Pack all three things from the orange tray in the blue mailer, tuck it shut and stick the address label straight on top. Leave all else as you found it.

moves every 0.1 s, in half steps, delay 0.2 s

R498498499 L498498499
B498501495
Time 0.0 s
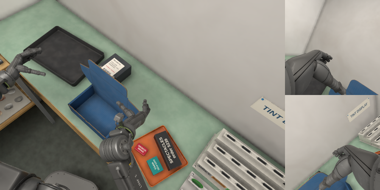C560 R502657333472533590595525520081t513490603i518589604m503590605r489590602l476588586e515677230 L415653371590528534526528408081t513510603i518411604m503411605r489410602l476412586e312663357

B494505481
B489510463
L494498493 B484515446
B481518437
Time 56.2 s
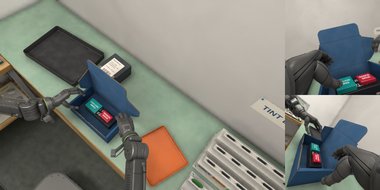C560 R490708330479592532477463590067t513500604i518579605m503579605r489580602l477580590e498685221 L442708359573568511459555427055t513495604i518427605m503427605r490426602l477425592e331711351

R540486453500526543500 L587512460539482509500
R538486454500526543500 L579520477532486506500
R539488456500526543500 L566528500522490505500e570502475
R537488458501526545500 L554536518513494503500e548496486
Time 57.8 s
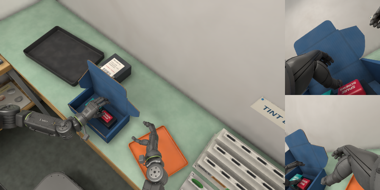C560 R513702324435543562562484577067t513500604i518579605m503579605r489580602l477580590e496685211 L471717355561563547464575445055t513495604i518427605m503427605r490426602l477425592e363717341

R549516573501516522500
R556520579499512515500
R556522577
R547520567499504504500
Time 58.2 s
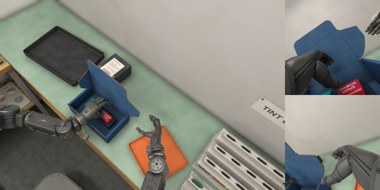C560 R519703333435530570572497569067t513500604i518579605m503579605r489580602l477580590e496689220 L471716355561563547464575445055t513495604i518427605m503427605r490426602l477425592e363717341

R532514546
hold
hold
R498498500
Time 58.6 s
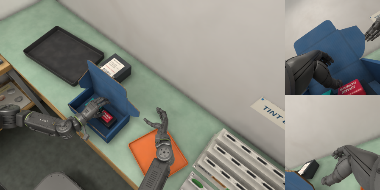C560 R526706344435527571574500567067t513500604i518579605m503579605r489580602l477580590e495692236 L471717356561563547464575445055t513495604i518427605m503427605r490426602l477425592e363717341

hold
hold
hold
hold
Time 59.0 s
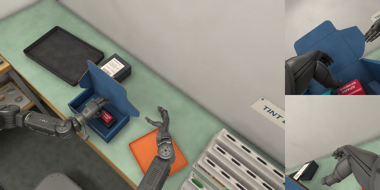C560 R528707346436527572574500567067t513500604i518579605m503579605r489580602l477580590e495692238 L471716355561563547464575445055t513495604i518427605m503427605r490426602l477425592e363717341

hold
R494496499 L496498501
hold
hold
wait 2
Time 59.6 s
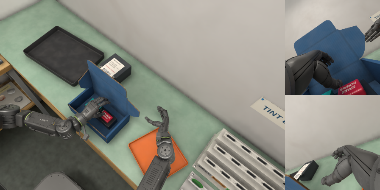C560 R528707346436528572575500567067t513500604i518579605m503579605r489580602l477580590e495692238 L471716356561563547464575445055t513495604i518427605m503427605r490426602l477425592e362717341

R485500508t500501500i500498500r500496500l500497501 L495502495
R479500513501498498500t500509501i500494501m500498500 L494504491
R477500514t500502500i500497500l500499500 L493510487
R482500511t500506500i500496500l499500500 L493512487500498500500
R477500514t501516499i500491500m500495500e499500506 L493516489
R466504521501500498500t500499500i500501500m500498500e498502507 L494516491
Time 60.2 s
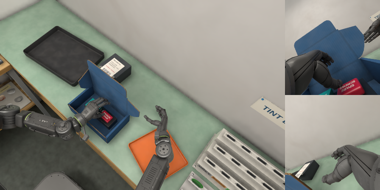C560 R526707347436528571574500567059t513505605i518575606m503578605r489576602l477577591e495693238 L471717355561563547464575445055t513495604i518427605m503427605r490426602l477425592e362717341

R453504518e500504498 L495516495
R447504509503498497500l501500500e499504486 L495512497
R446504490502492500500e498508476
R449502475502486500500l501499500e499508469 Lt500504500
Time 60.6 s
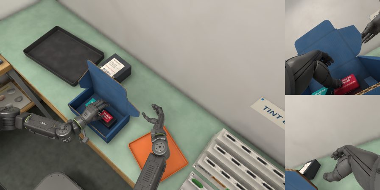C560 R522708350436528571574498567054t513508605i518574605m503575605r489576602l476578591e495693239 L470720353561564547465575444053t513493604i518427605m503427605r490426602l477425592e362719340

R447502468500480500500 Lt499506500
R441502467500478500500
R436502474500476500500t500498499l499501500 Lt499508500
R432502482500476500500t501496499 Lt500509500
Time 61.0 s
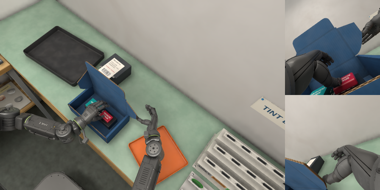C560 R514708347432527568570498571058t512505605i518576605m503575605r489576602l477577591e495694234 L470720353561564547465575444050t513490604i518427605m503427605r490426602l477425592e362719339

R433498494500474498500t501494499 Lt500510500
R435494505500476498500t502492500 Lt500511500
R443490520500476498500t501492500 Lt499512500
R452484532500478500500t502493500 Lt499512500
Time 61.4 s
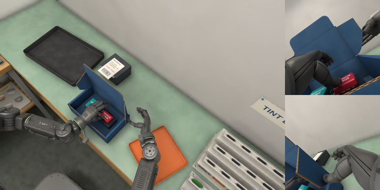C560 R505709344425527560562497578055t512508604i518576605m503575605r489576602l477578591e494695231 L470720353561564547465575444050t513490604i518427605m503427605r490426602l477425592e362719339

R463480542500478500500 Lt499513500
R470474544500480500500 Lt499514499
R477474541500484500500 Lt499515499
R479476534t502501500
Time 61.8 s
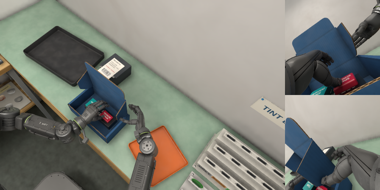C560 R496707347417528549550497586063t512500604i518576605m503575605r489576602l477578591e494695236 L470720353561564547465575444051t513490605i518427605m503427605r490426602l477425592e362719339

R485482524t502502500 Lt499516498
Rt502504500 Lt499517498
R495494505
Rt502504501 Lt499517498
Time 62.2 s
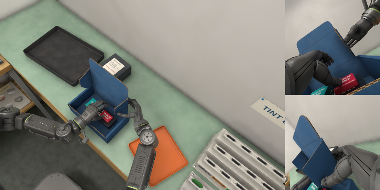C560 R493704352414528543544497590065t512498604i518576605m503575605r489576602l477578591e493694243 L470720353561564547465575444051t513491605i518427605m503427605r490426602l477425592e362719339

Lt499518497
Rt503503501
Rt503504500 Lt499519497
Lt499518498
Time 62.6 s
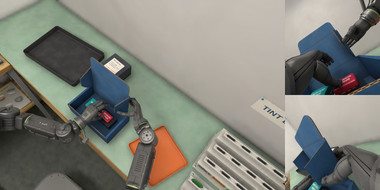C560 R493703353414528543544497590062t512501604i518576605m503575605r489576602l477578591e493694244 L470720353561563547465575444052t513492604i518427605m503427605r490426602l477425592e362719339

Rt501501500i500497500m500497500r500496500l500494501 Lt499517498
R494496499t500499500i500495500m500495500r500494500l500492501
R489494498i500495500m500495500r500494500l500493501 Lt499516497
R487492499500502498500t500499500i500495500m500495500r500494500l500495500 Lt499515497
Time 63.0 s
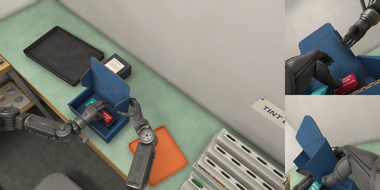C560 R493703353414528543544497590059t513502604i518574605m503574605r489574602l477574591e493694244 L470720353561563547465575444053t513493604i518427605m503427605r490426602l477425592e362719339

R488490501i500495500m500495500r500495500l500495500e505488497
R489490505500504500500i500495500m500495500r500495500 Lt500512497
R487490505i500495500m500495500r500495500l500495500
R487492505i499500500m500495500r500495500l500495500
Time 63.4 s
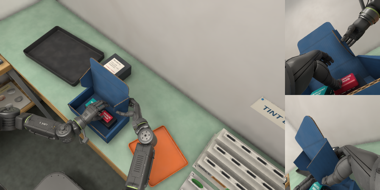C560 R492703353414528543544497590055t511501604i518569605m503568605r489568602l477567592e494693243 L470720353561563547465575444053t513493603i518427605m503427605r490426602l477425592e362719339

R487490505500502500500i500501500m500495500r500495500l500495500
R489490505t502503501i500499500m500499500l500498500
R490490509500504500500t502511501i500495500m500499500
R490492511500510500500
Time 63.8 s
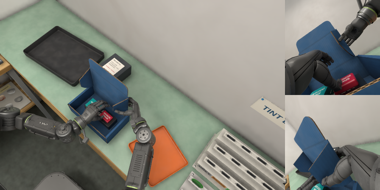C560 R491701354415528545546497589053t511500604i517567605m503563606r489561602l477561592e494692243 L470720353561564547465575444053t513493602i518427605m503427605r490426602l477425592e362719339

R492494510500516500500m500498499
R494496510500520500500t501507500i500495499m500497499l500498500
R496498509500520500500i500494499m500496499l500497500 Lt499511499
R496498507500518500500t501506500l500497500
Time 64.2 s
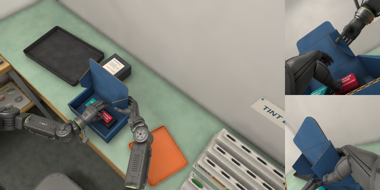C560 R490700356417528549550497586043t511507605i517563605m503562605r489560602l477561592e495692242 L470720353561564547465575444054t514494602i518427605m503427605r490426602l477425592e362719339

R496498507500514500500t501507500i500496500m500497500l500497500
Rt501508499i500496500m500497500l500497500 Lt498511499
Rt501509499i500495500m500496500l500496500
R496498501500502500500t501510499i500493499m500495500l500496500
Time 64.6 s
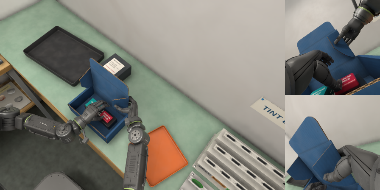C560 R490700357422528556558497581035t511510605i517558605m503558605r489560602l477557592e495690240 L470720353561564547465575444054t514494602i518427605m503427605r490426602l477425592e362719339

Rt501511498i500492498m500494499r500499500l500496500
Rt501511498i500491498m500494499l500496500
Rt501511498i500491498m500494499l500496500
Rt500510498i500492498m500494499r500499500
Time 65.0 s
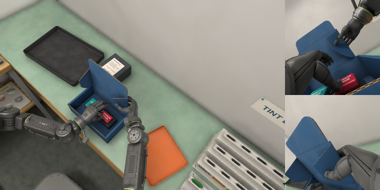C560 R490700357423528558559497581023t512518604i517553604m503553604r489560602l477553592e496690240 L470720353561564547465575444054t513494602i518427605m503427605r490426602l477425592e362719339

Rt500511498i500492498m500494499l500497500
Rt500511497i500492498m500494498r500499500l500497500 Lt497511499
Rt500511497i500492498m500494498r500498500l500496500 L498504500502500500500
Rt501511497i500491498m501493498l500496500
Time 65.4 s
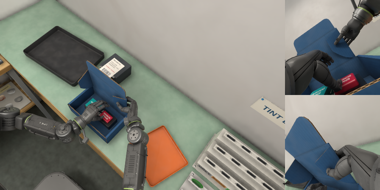C560 R489700357423528558559497581009t512525603i517547604m503548604r489559602l477549592e496690240 L470720353561564547465575444054t514494602i518427605m503427605r490426602l477425592e362719339

R498498499500500498500t501511497i499491497m501493498
Rt501512496i499491497m501493498r500498500l500497500
R498498499500500502500t501514496i499491497m500492498l500497500
Rt501515495l501498499
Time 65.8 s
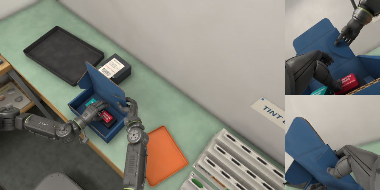C560 R490700357423528558559497581005t512527603i517544604m504545604r489557602l477545592e496690240 L470720353561563547465575444054t513494602i518427605m503427605r490426602l477425592e362719339

R498500500500500502500t501516495i500490497m500492497r500498500l501498499 Lt497510499
Rt501519493i500489496m500491496l501498499
R496500499500500498500t502522491i499488494m501491495r500498500
Rt502520493i499490495m501492496r500498500l501499500
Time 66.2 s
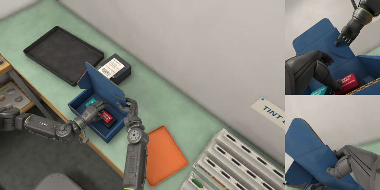C560 R490700357423527558559497580004t511526603i518543605m503544605r489555602l477544592e495690240 L470720353561563547465575445054t513494602i518427605m503427605r490426602l477425592e362719339

R496500499t501518494i499491496
Rt502521492i501489495r500498499
Rt502523490m500491495r501497499l500498499
Rt502525489i499487493m501490494
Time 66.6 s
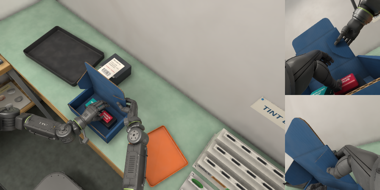C560 R490700357423528558559497580004t511527604i518543605m504543605r489553602l477544592e496690240 L470720353561563548465576445054t513494602i518427605m503427605r490426602l477425592e362719339

Rt502527489i498485494m501488494 L497498503
Rl501498499 L496486501501504498500
Rt501523491i498488495m498489495 L496466501501506498500t498510499
Rt500519493i498490496m497491495r499501501l501499500 L497442497503510495500e498478525
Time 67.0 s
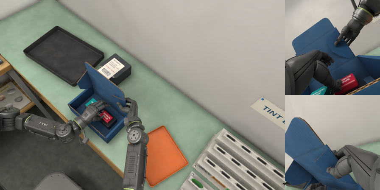C560 R490700357423528558559497580003t512527604i519542605m507543605r490550601l477543592e496690240 L470720353561563547465575445055t512495602i518427605m503427605r490426602l477425592e362719339

Ri498491496 L498414492505512495500t500502500
Rt501523491i498489495m499490494r500500501 L501394487505514495500t501493503
Rt502525490i498488494m502489494r500498500 L503376485504516493500t502491503e519456535
Rt503528488i497487494m503489494r501497499 L505364480504516493500e525448535
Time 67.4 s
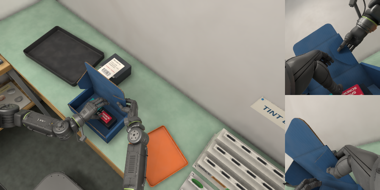C560 R490700357423528558559497580004t511526604i519542605m501542605r489551602l477543592e496690240 L471711352565561545464577447063t511503601i518427605m503427605r490426602l477425592e361717342

Rt501525490i495490495m501490494 L507358478504516493500t501497501e531442536
Rt501522492i497491496m500490495r500499500 L506354476505516495500e537436532
Rt502524490i500488494m500489494 L511356477505516495500e542434529
Rt502526489i501486494r500499500 L517358484505516495500e544428526
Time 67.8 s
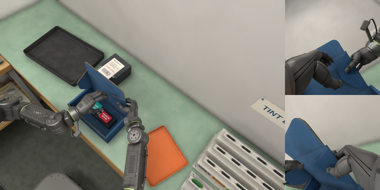C560 R490700357423528558559497580004t511526604i516542605m505543605r490548601l477543592e496690240 L472690350570558541462579452055t512495604i518427605m503427605r490426602l477425592e365709347

Rt503528488i500486493m498488493 L528366497504516493500e544426522
Ri500486493r500498499 L544376512504516493500e545422518
L561392530502514493500e546424511
L574410544502514493500e547428505
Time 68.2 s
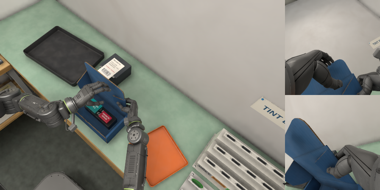C560 R490700357423528558559497580003t511526604i515542605m505543606r490547601l477543592e496690240 L475671347574556537461581457055t512495604i518427605m503427605r490426602l477425592e371699352

L576436551503512495500
L571460553503510495500
L555486548
L540506538
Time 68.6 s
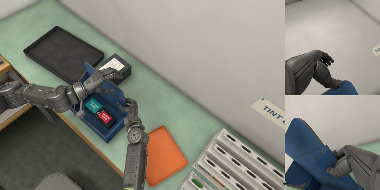C560 R490700357423528558559497580003t511526604i518542605m502542605r490546600l477543592e496690240 L488655353579553531460583462055t512495604i518427605m503427605r490426602l477425592e378687353

R496502501 L523520527
R496506501 L512528516
R499506502497500503500t503528488i499487494m502487492 L501526506501500498500
R501506506491500506500 L493520496503500495500
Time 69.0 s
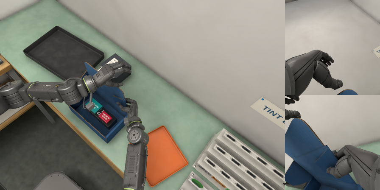C560 R490700357423528558559497580003t511526604i518542605m502542605r490546600l477543592e496690240 L494656359580552530460584463055t512495604i518427605m503427605r490426602l477425592e382684352

R504506509486500510500 L485512489508500492500
R510506514481500515500 L484512483515500486500
R513508519480500517500 L484514483520500483500t500505500
R515508521476500518500 L483518481526500479500t500507500e482552486
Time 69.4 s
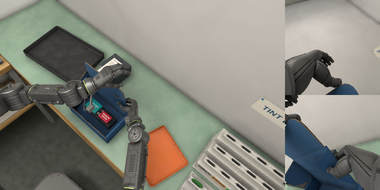C560 R490700358422527556559502581003t511526604i515541605m504542605r490546600l477543592e496689241 L493658358581549531462586465050t513490605i518427605m503427605r490426602l477425592e381687351

R515508521478502518500t503529487m501488493l499499499 L484526483525500477500t500509500
R513508518479502515500 L483534481524500480500t500512499
R510508514484502512500i502490495m501489493 L484542485517500484500t501514499
R507508511488500509500 L486546487t500516499
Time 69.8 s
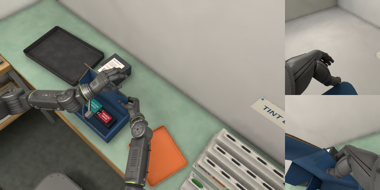C560 R492700360420526553558515580004t510524604i515540604m504541605r490546600l477543592e496686245 L491659356585538536470592475047t512487605i518427605m503427605r490426602l477425592e379694350

R504506507491500506500 L492550492503500495500t500517499
R501504504493500504500 L495550495498500500500
R499504502i502487494m502487492l499499500 L498550500493500506500t499511498
R498502500494500501500 L499548504488500511500t499507499
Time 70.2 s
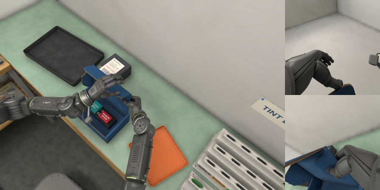C560 R494700362418525552557524579003t510526604i514541605m503542605r490546600l476543592e496684249 L489664354587530538476595482055t514495605i518427605m503427605r490426602l477425592e377702346

R499502502495500503500 L500544508483500514500t498503499e494496508
R501502504495500503500t503528488i500489495 L500540508481500517500t498501499
R501502506493500506500 L502532510481500517500t497500499
R501502506493500506500 L502526510483500514500t497500500
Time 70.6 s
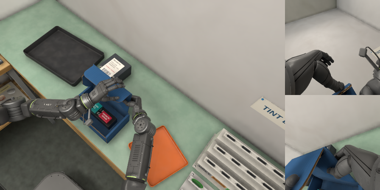C560 R494701362418525551557527578003t510526604i517541605m503542605r490546600l476544592e496683249 L489672354586537536470592476061t514500604i518427605m503427605r490426602l477425592e375705345

R501502504 L502516508486500512500t497501500
hold
R499502502498502500500i500491496l500498500 L499506502t497503499
hold
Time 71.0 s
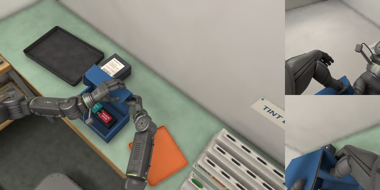C560 R494701363417524550556531577003t510525604i517541605m503542605r490546600l476544592e495683251 L490677355583546532464587467054t513494604i518427605m503427605r490426602l477425592e375703347

hold
R498500500i498493497l500497499 Lt497505500
Rt503528489 Lt498505500
R497500497505502495500t501514496i499497499m501494497l500499500 Lt498504500
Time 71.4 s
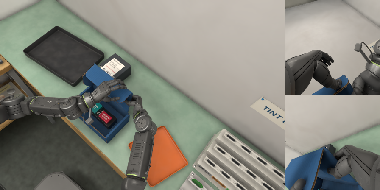C560 R495701363417524551556531577003t510525604i520541605m503542605r490546600l476543592e495683251 L490677355582548532463587467053t513492603i518427605m503427605r490426602l477425592e375702347

R498498490513504486500t500499500i501500500m500499500l500501500
R500498484515504484500i501501500m500501500r500501500
R505498476t500499500i501501500m500502500r500502500l500502500
R517496469t500499499i500502499m500502499r500503500l500503500 L498500500495500505500
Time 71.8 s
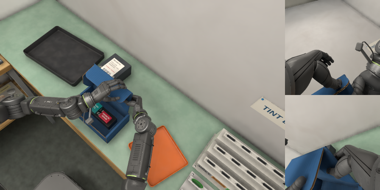C560 R495701363419525552558526577006t511524604i519542605m502543606r490546600l476544592e496683250 L490677355582548532463586466053t513492604i518427605m503427605r490426602l477425592e375702347

R527496460t500498499i500502499m500503499r500504500l500504500e507498471 L500500502485498514500
R540496453t501494499i501513499m500510498r500510501l500513499e507496469 L500502502474498521500
R551496446t502489500i499518499m500516499r500514502l500515499e506498468 L500504502469498526500
R543500448500502500500t502483500i498523499m501521499r500517502l500516500e506498468 L498506500466500529500
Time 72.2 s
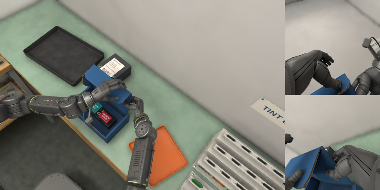C560 R497701358420527554559521578014t510520604i520547605m502548606r490550600l477548592e497684245 L490677355580552530460584463053t513493604i518427605m503427605r490426602l477425592e376701348

R522508456498504499500t501485500i498518500m501518500r500519501l499517500 L498506500466500529500
R500516459495508495500t500492500i498511500m501512500r500513500l501511500 L499506502466500529500t500503500
R485526454492512492500t500500501i499504501m500505501r500505499 L498508500466500529500
R477532448489514490500l501503500 L498508500466500529500e520458505
